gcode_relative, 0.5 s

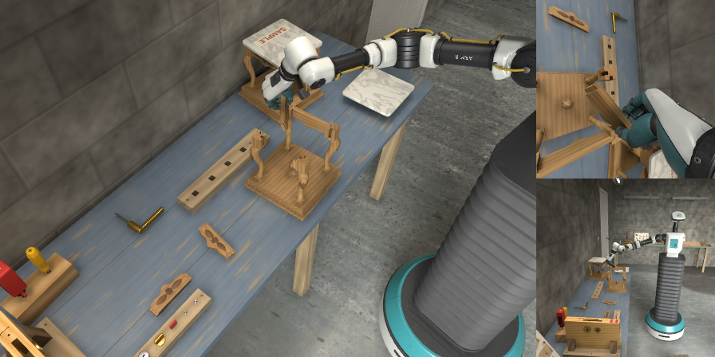R 343 -693 290, -43 -6 -90, 75 -57 -32, 12, tips 16 32 124, 21 60 125, 4 56 125, -12 53 121, -28 56 110. Base. Camera 1068 67 1268, -41 -46 -79, -75 66 0

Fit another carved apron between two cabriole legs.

G91 G1 X2.0 Y-4.9 Z2.2 A-5.9 B-6.8 C-18.1 S0.0
M100 (thumb) -0.9 -0.1 0.1
